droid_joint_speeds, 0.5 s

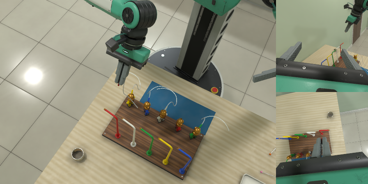R joints 86 14 -73 98 -120 96 67, 630 40 341, 47 8 -88, 18 -98 0, 4. L joints -9 42 49 136 97 -61 140, 443 399 435, 83 -56 -7, -54 -75 -39, 110. Torso joints 686. Camera 957 334 1084, -39 -27 -88, -63 77 4

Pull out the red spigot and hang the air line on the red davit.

[0.00, 0.00, 0.00, 0.00, 0.00, 0.00, 0.00, 1.00, 0.00, 0.00, 0.00, 0.00, 0.00, 0.00, 0.00, 0.00, 0.000]
